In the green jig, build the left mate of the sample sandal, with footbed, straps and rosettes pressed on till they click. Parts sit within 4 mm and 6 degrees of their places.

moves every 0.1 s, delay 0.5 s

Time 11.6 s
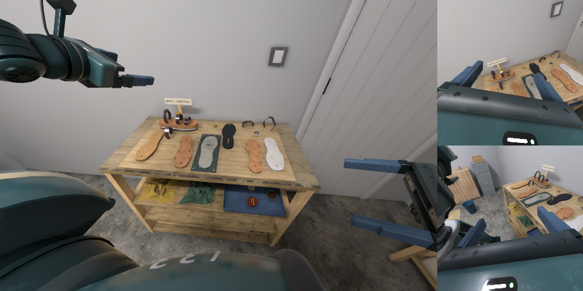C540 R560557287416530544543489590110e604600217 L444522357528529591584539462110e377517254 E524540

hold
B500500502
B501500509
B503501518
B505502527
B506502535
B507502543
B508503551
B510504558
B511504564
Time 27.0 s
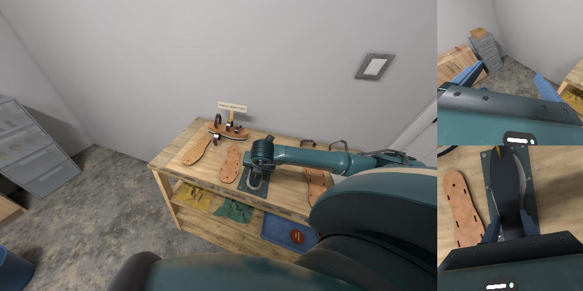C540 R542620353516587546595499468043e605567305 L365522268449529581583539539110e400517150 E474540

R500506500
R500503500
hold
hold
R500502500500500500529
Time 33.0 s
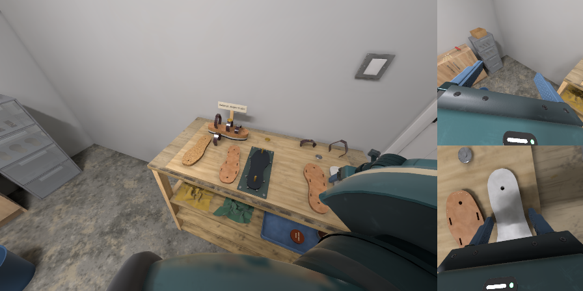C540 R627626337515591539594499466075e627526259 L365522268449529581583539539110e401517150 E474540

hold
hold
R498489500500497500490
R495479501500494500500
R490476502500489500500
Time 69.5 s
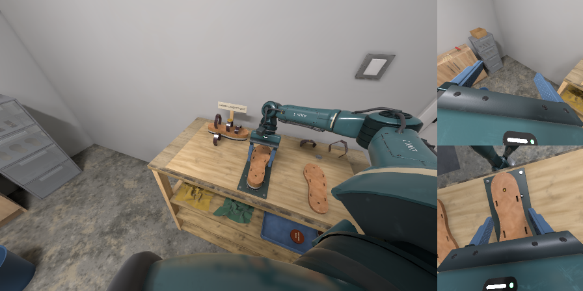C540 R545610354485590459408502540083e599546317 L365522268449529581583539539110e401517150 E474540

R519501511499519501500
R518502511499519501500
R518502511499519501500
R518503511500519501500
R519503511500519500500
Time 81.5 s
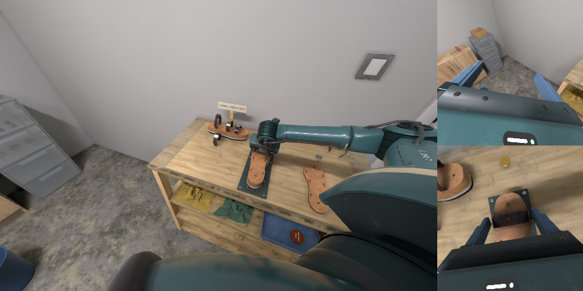C540 R552614375521583551593498464087e605551311 L365522268449529581583539539110e401517150 E474540

R491465505500492500500
R485475509501487500500
R480490512501483500500
R478499513500482500500e496497505
R478500514500481501500
R478500513500481501500
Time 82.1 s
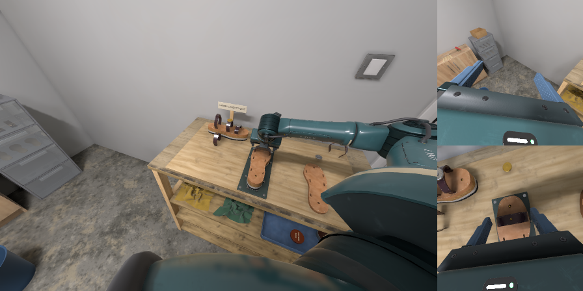C540 R552606375520583551594499466083e606549310 L365522268449529581583539539110e401517150 E474540

R478501513501481500500
R478501513501481500500
R478501513500481500500
R478501513500482500500
R478501513501482501500
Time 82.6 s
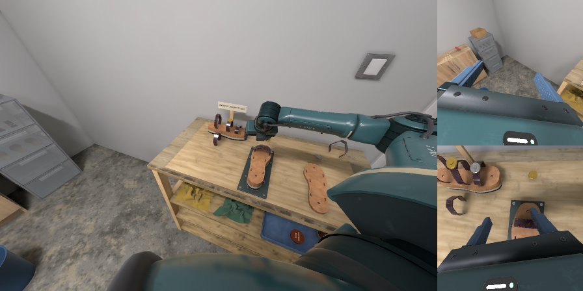C540 R542599381504583555600499494083e605547312 L365522268449529581583539539110e401517150 E474540

R478501513501481501500
R478501513500481500500
R478501513500481500500
R478501513501481500500
R478500513501481500500
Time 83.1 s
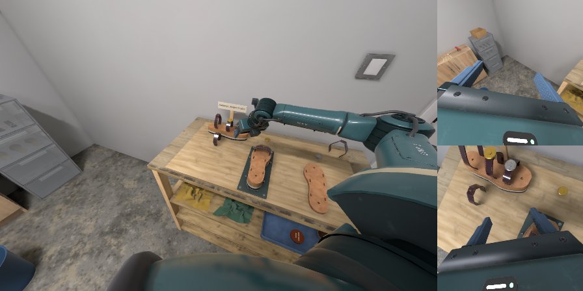C540 R529600388483583553595499532083e599548317 L365522268449529581583539539110e401517150 E474540

R478500513500481500500
R478501513500481500500
R478502513501481500500
R479501513501482500500
R479502513501482500500
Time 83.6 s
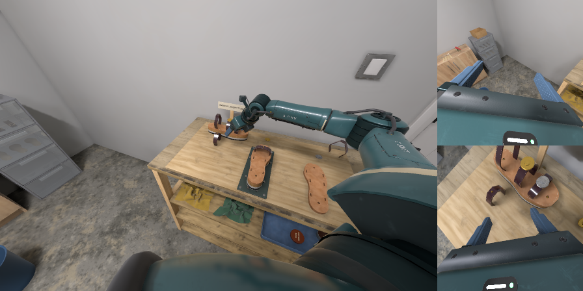C540 R517601395466583544578499563083e591550322 L365522268449529581583539539110e401517150 E474540

R479504512501482500500
R481507511501484500500
R487511508500488500500
R493514504500494500500
R497510501
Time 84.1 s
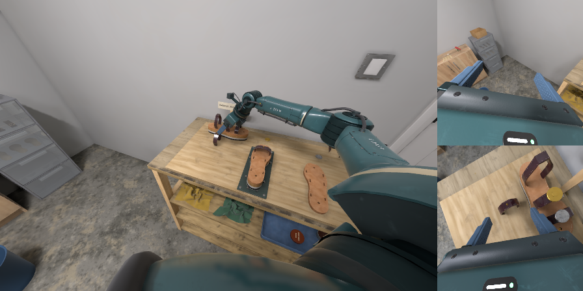C540 R507601401454583531555499584083e581552327 L365522268449529581583539539110e401517150 E474540

R499504500501499500500
R500500500
hold
hold
hold
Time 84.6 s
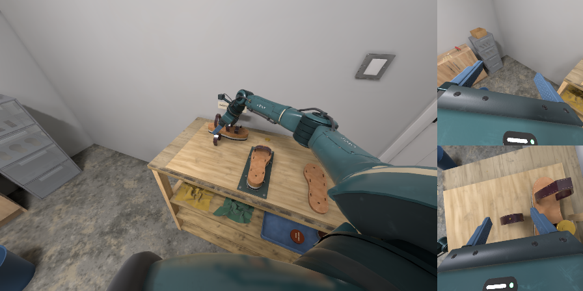C540 R498607406447583518533500594083e566556331 L365522268449529581583539539110e401517150 E474540

R500507500499501499500
R499515499498501498500
R499522498
R500525499
R500524500
R500522500
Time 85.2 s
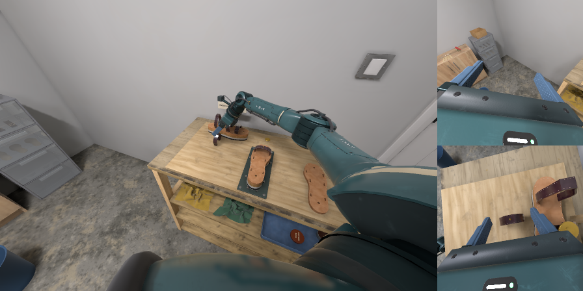C540 R498607406447583519532499595083e565556331 L365522268449529581583539539110e401517150 E474540

R500516500
R500512500
hold
R500502500
hold
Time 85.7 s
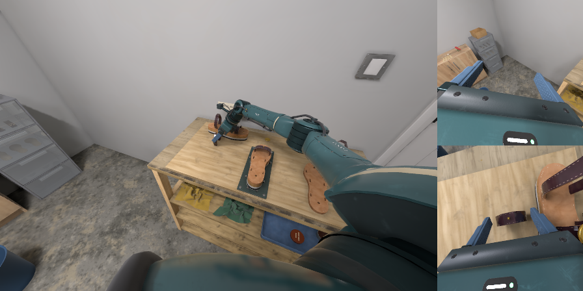C540 R498618406449584517533500594083e562560331 L365522268449529581583539539110e401517150 E474540

R500500500500500500460
R500500500500500500460
R500500500500500500460
R500500500500500500460
R500500500500500500490
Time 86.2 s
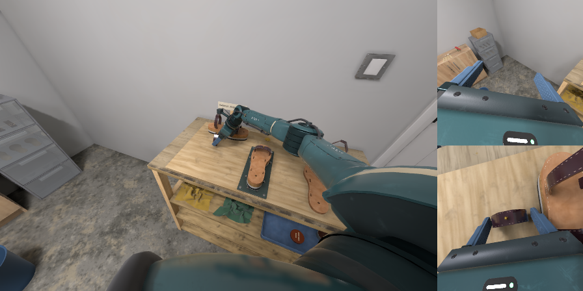C540 R498623406449584518533500594083e560562330 L365522268449529581583539539110e401517150 E474540

R500500500500500500490
R500500500500500500490
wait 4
R503490498500503500500
R507481495500507500500
R513480489500512500500
R517485484499516500500
R520488481499518500500e541485490
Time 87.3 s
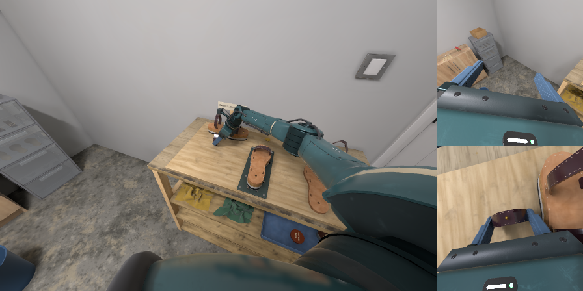C540 R498623406449584518533500594068e560562330 L365522268449529581583539539110e401517150 E474540

R520489481499519501500
R520490480499520501500
R520491481499520500500
R520491481499520500500
R521491481499520500500
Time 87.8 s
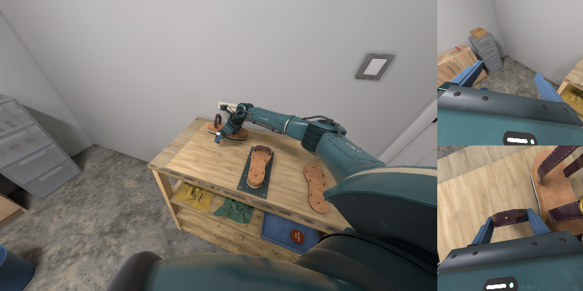C540 R504615401454584528551500586068e579556327 L365522268449529581583539539110e401517150 E474540

R521491481499520500500
R520491481499520500500
R520491482500520500500
R521491482500521500500
R521491481499520500500
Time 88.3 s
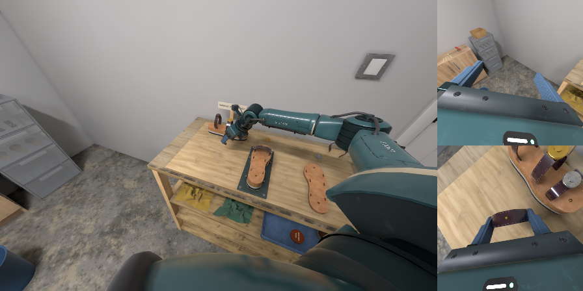C540 R514610391465584541576500565068e591552322 L365522268449529581583539539110e401517150 E474540

R520491481499520500500
R520491481499520500500
R521491481499520500500
R521491482500520500500
R521493482500520499500
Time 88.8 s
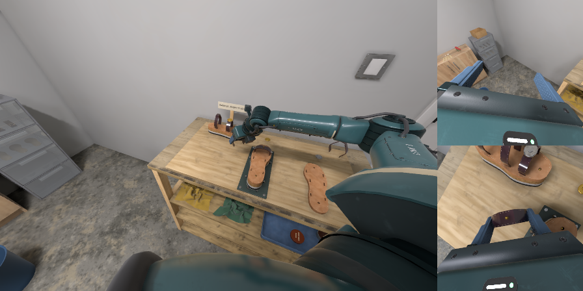C540 R525605382482584552594500533068e600549316 L365522268449529581583539539110e401517150 E474540

R520497482499520499500
R519502483499519500500
R516512485500516500500
R513520489500512500500
R508523493499507500500
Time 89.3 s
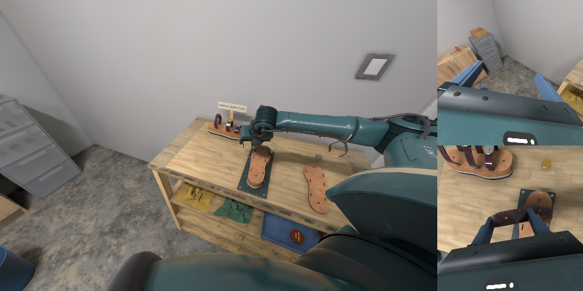C540 R536600372501584554600501497068e605547312 L365522268449529581583539539110e401517150 E474540

R503520497499503500500
R500512499500501500500
hold
R500501500
hold
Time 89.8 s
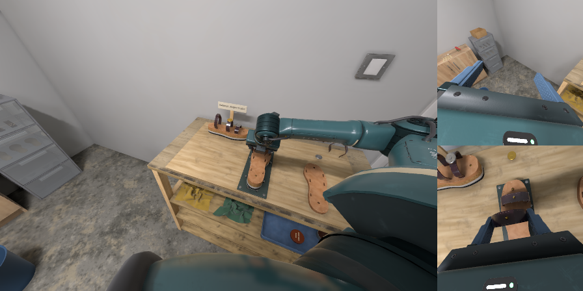C540 R545603364518584551594501466068e606548310 L365522268449529581583539539110e401517150 E474540

hold
R501501501500500499500
R501503501501500499500
R501504501501500499500
R501505501501500499500e498498502
R501505502
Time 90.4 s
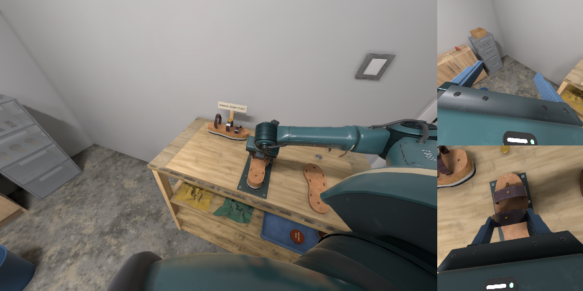C540 R546609363519584550593500464068e606550310 L365522268449529581583539539110e401517150 E474540

R501504502
hold
R501501500
hold
hold
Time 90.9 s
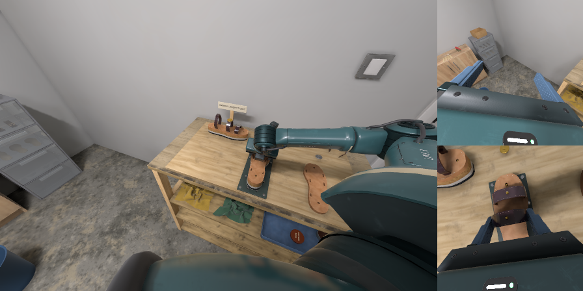C540 R547611363521583552593499464068e605550311 L365522268449529581583539539110e401517150 E474540

R500504500
R500509500
R500511500
R500515500
R501515500499500500500
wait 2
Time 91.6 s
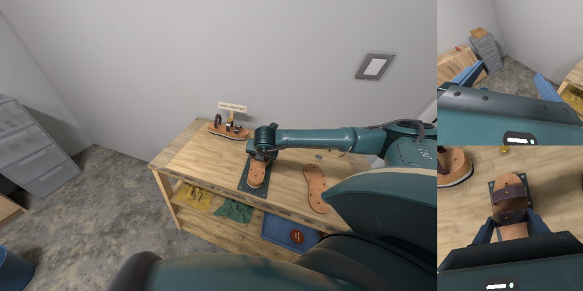C540 R547612364521583552593500464068e605550311 L365522268449529581583539539110e401517150 E474540

R501509500
R500505500
R500500500
R500497500
R500496500
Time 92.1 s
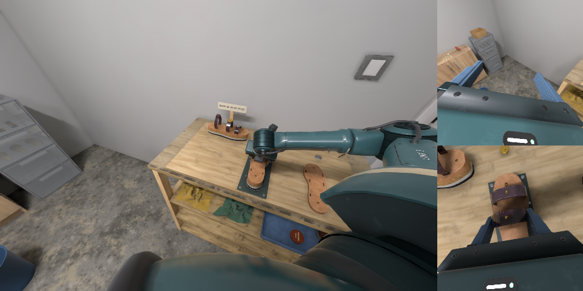C540 R547612364521582554593500463068e605551312 L365522268449529581583539539110e401517151 E474540

hold
R500498500499500500500
hold
hold
hold
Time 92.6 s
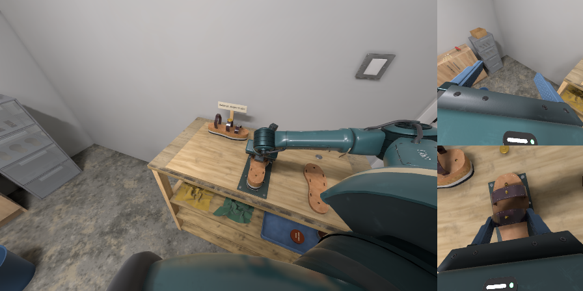C540 R547612363521582553593499463068e605550311 L365522268449529581583539539110e401517150 E474540

R500502500
R500504500501500500513
R500504499
hold
hold
hold
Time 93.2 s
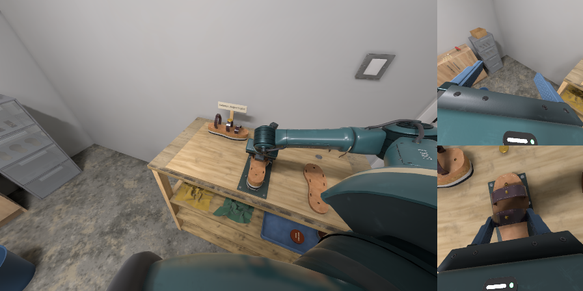C540 R547612364521583551593499463068e605550311 L365522268449529581583539539110e401517150 E474540

hold
R500489500
R501476500500500500506
R508463501500501500500
R517459503499503500500
R533467506500506500500
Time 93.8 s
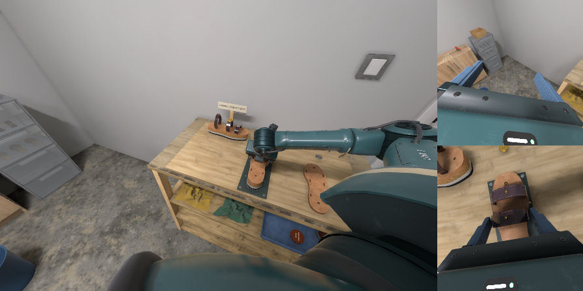C540 R547613363521583552593499463081e605550311 L365522268449529581583539539110e401517150 E474540

R546482508500508500500
R555494510500509500500
R556502510500509500500
R557505510500510500500
R556505510500510500500
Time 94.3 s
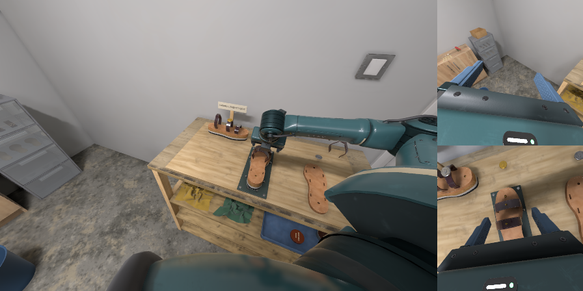C540 R554596365523583551591499459087e610545306 L365522268449529581583539539110e401517150 E474540

R556504510500509500500
R556504510500509500500
R557505510500510500500
R556505510501510500500
R556505510501509500500
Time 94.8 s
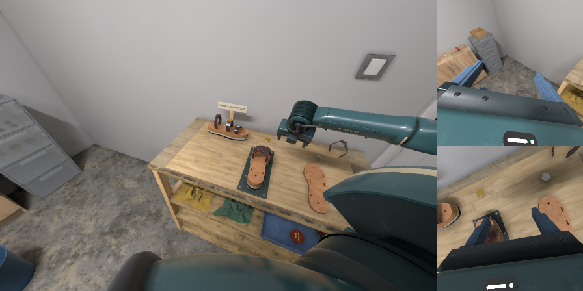C540 R584596370532583546583499444087e620539293 L365522268449529581583539539110e401517150 E474540

R556504510500509500500
R555504510500509500500
R555504510500510500500
R553504510500509500500
R549504509501508499500
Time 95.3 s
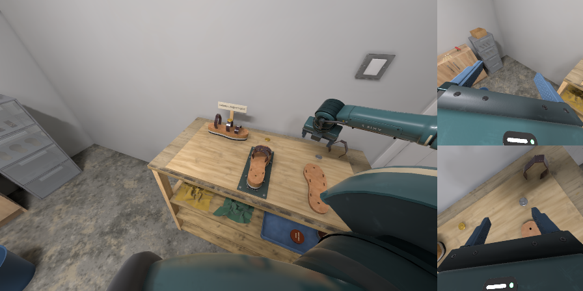C540 R614599376539583540572500431087e622536286 L365522268449529581583539539110e401517150 E474540

R537503507501506499500
R524502504500504500500
R511501503500502500500
R504500501
hold
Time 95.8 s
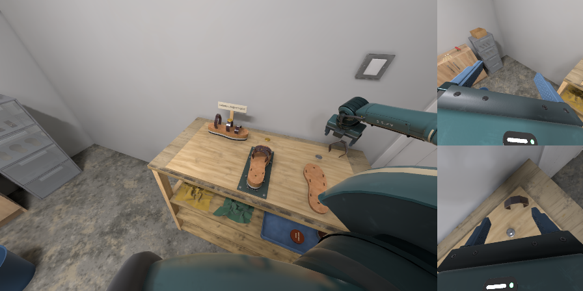C540 R642601381545583533560499420087e621538289 L365522268449529581583539539110e401517150 E474540

hold
R498508502
R498517504499500499500
R498525504
R499528502
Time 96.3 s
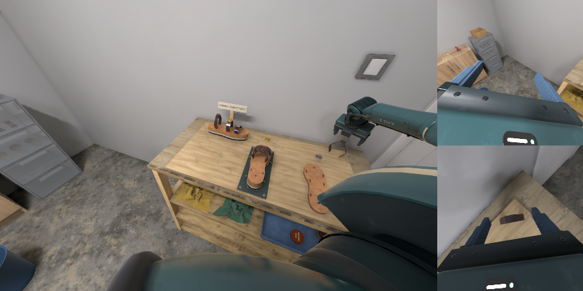C540 R649602382546583531556499417087e620539292 L365522268449529581583539539110e401517150 E474540

R501528500
R500526500
R500520500
R499513501
R500506500
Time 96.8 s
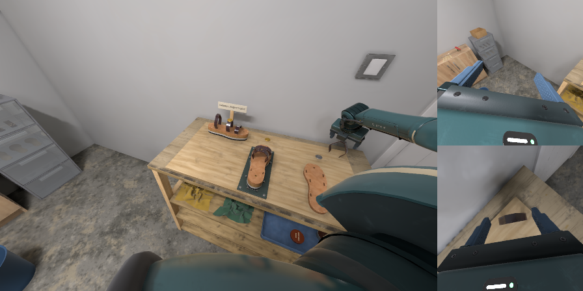C540 R648609383547583530556498417087e619541294 L365522268449529581583539539110e401517150 E474540

hold
hold
hold
R500500500500500500460
R500500500500500500460
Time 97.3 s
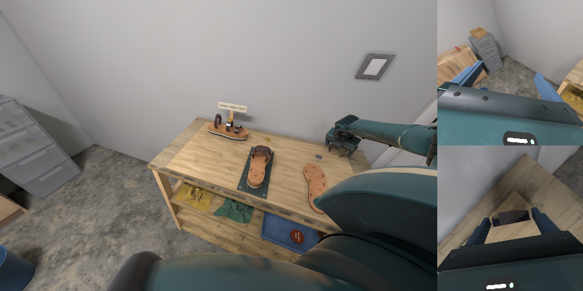C540 R648620383547583530556498418087e617544298 L365522268449529581583539539110e401517150 E474540

R500500500500500500460
R500500500500500500460
R500500500500500500490
R500500500500500500490
R500500500500500500490
hold
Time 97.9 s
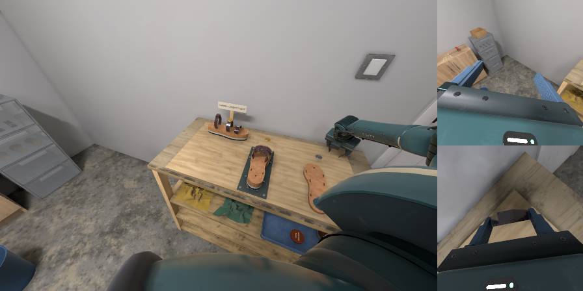C540 R648620383547583530557498418074e617544298 L365522268449529581583539539110e401517150 E474540

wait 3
R496490499
R489481497500498500500
R475479491500496500500
R460483486500494500500
R452486484500492500500
R448487483499492500500
R448488483499492500500
R448488483499492500500
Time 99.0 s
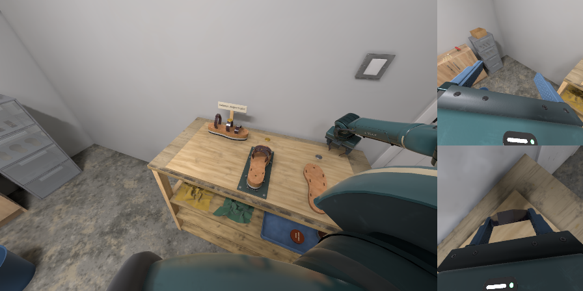C540 R646616383547583531557498418073e618543296 L365522268449529581583539539110e401517150 E474540

R449488483499492500500
R448488483500492500500
R447488483500492501500
R448488483499492500500
R448488483499491500500
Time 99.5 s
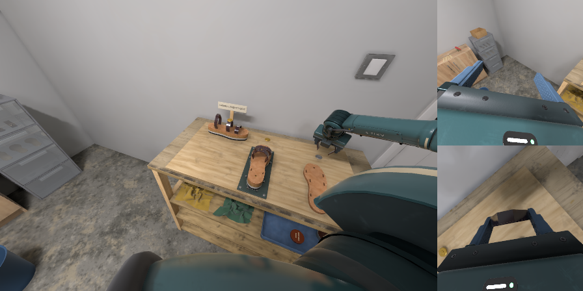C540 R619607374542583537569498428073e622535287 L365522268449529581583539539110e401517150 E474540

R448488483500491500500
R448488483500492500500
R448487483499492500500
R447487483499492500500
R448488483500492500500
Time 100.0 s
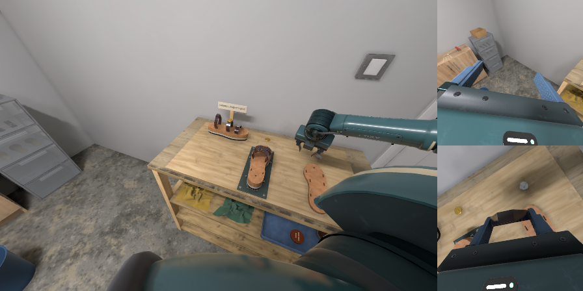C540 R592601364536583543579497439073e622536288 L365522268449529581583539539110e401517150 E474540

R448490483500492500500e478515532
R450493484499492500500e474513533
R457504487500493500500e476513528
R467517489500495500500
R480527493500497500500
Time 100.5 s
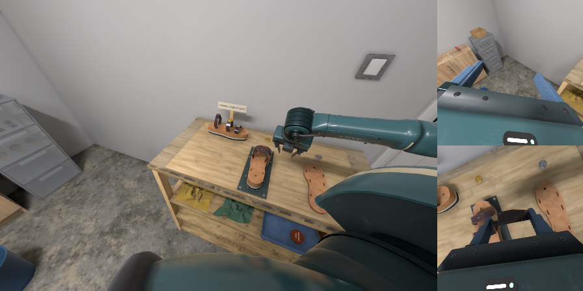C540 R564593355529583548587498451073e616543299 L365522268449529581583539539110e401517150 E474540

R489530497
R496528499
R499521500500499500500
R500511500
R500504500
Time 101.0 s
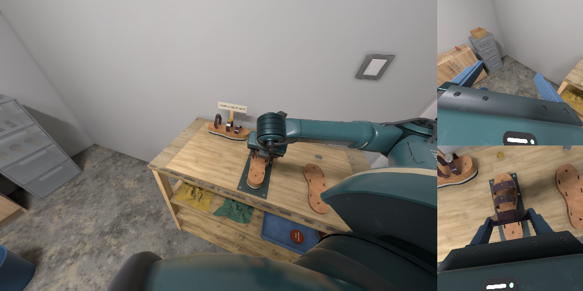C540 R543594348523583551592498462073e605549311 L365522268449529581583539539110e401517150 E474540

hold
hold
R502501498500500501500
R502502496500501502500
R501504496
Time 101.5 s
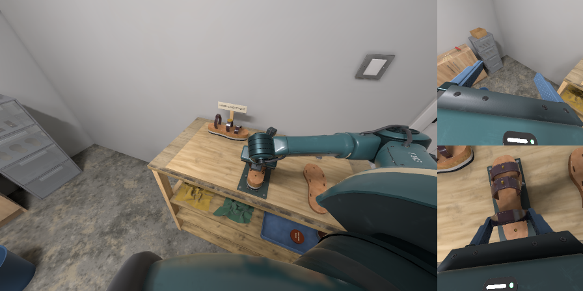C540 R540606347522583552593498464073e603554312 L365522268449529581583539539110e401517150 E474540

R500505499
R500505500
R500504500
R500503500
hold
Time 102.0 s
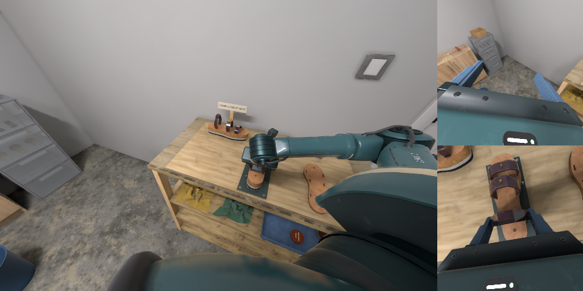C540 R541607347521583551593499463073e604554311 L365522268449529581583539539110e401517150 E474540

hold
hold
R500504500
R500509500
R501512500
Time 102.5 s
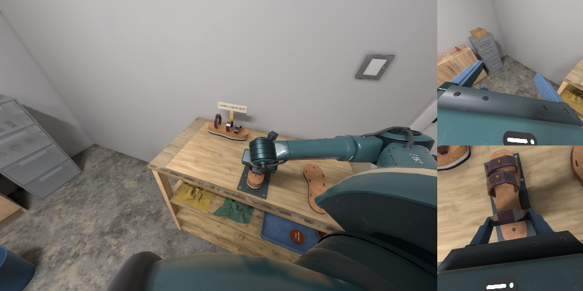C540 R541609346521583551593499463073e604555311 L365522268449529581583539539110e401517150 E474540

R501515500
R500515500
hold
hold
R500510500
R500505500
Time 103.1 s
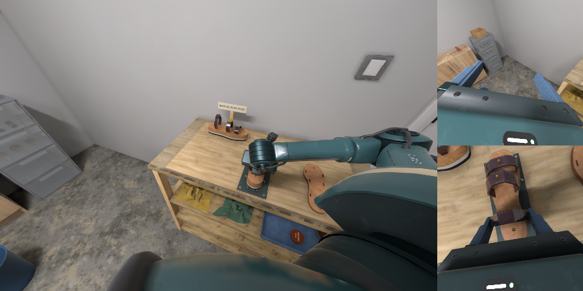C540 R541610347521582552593500463073e604555312 L365522268449529581583539539110e401517150 E474540

R500501500
R500497500
hold
hold
hold
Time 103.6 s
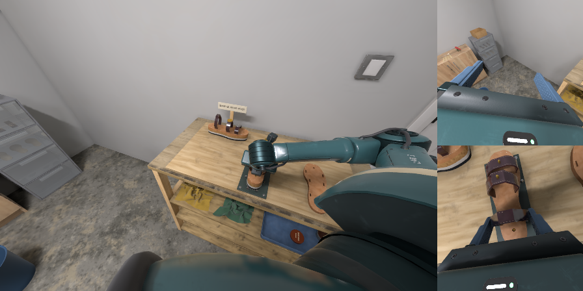C540 R541610346522582553593499463073e604555312 L365522268449529581583539539110e401517150 E474540

R500502499
R500504499500500500513
R500504500
hold
hold
hold
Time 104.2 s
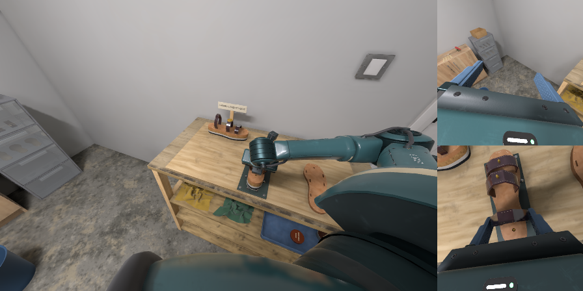C540 R541609346521583551593499463073e604555311 L365522268449529581583539539110e401517150 E474540

R500500500
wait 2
R500489500
R500477500
R501463500
R506456502500500500460
R520462507499499501460
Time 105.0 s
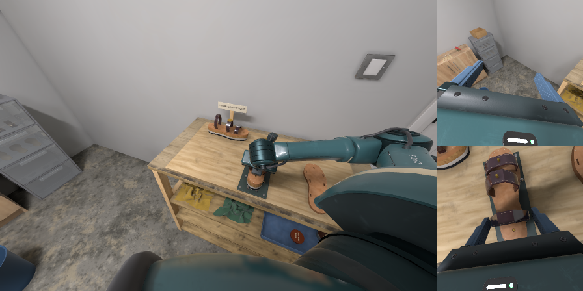C540 R541610346521583551593499463086e604555311 L365522268449529581583539539110e401517150 E474540

R535475513499500501460
R545494516499500500468
R548509518499500500500
R549517518
R550518518500500501500
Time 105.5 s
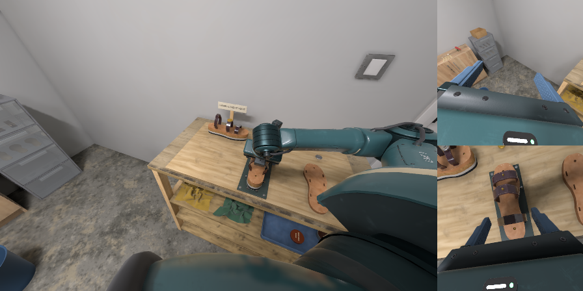C540 R542596347521583552593499463086e605551311 L365522268449529581583539539110e401517150 E474540

R549517518e514487471
R549517518499500500500e509490477
R548517519e506493484
R549518518499500501500
R549517518
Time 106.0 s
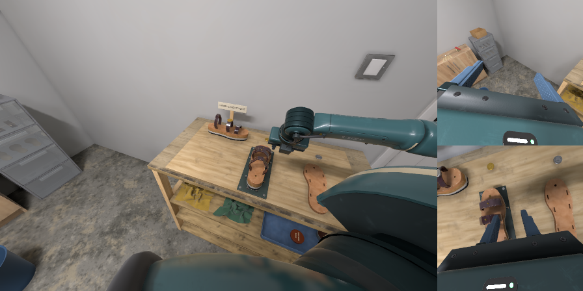C540 R564594355520584550593499463044e619539293 L365522268449529581583539539110e401517150 E474540

R549517518
R549517518499500500500
R548517518
R546517517
R542515516
